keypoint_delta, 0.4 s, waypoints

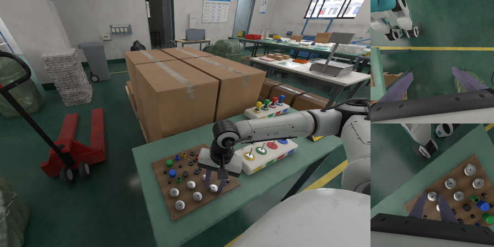R 108 508 295, 0 100 0, -95 0 32, 38. L -479 247 0, 0 100 0, -82 0 -58, 128. Base. Camera 528, 0 59 81, 100 0 0

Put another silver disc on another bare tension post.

R501492500488500504508500496 B500500500
